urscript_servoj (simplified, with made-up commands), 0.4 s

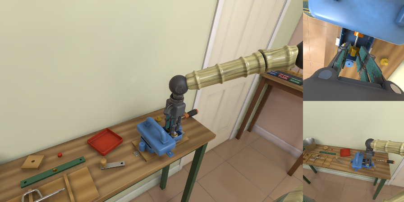R joints 128 56 40 117 -79 -66 -38, 648 -329 941, 0 -1 -100, 100 -5 0, 28. Torso joints 645. Base. Camera 191 196 1514, 65 -54 -53, -60 -80 7
servoj([2.2277, 0.9761, 0.6997, 2.0362, -1.3761, -1.1601, -0.6585])
rq_move(190)
set_torso([0.645])
set_base([0.000, 0.000, 0.0000])

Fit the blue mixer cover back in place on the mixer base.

servoj([2.3127, 0.9773, 0.7273, 2.0294, -1.2939, -1.2485, -0.6560])
rq_move(140)
set_base([0.000, 0.000, -0.0002])
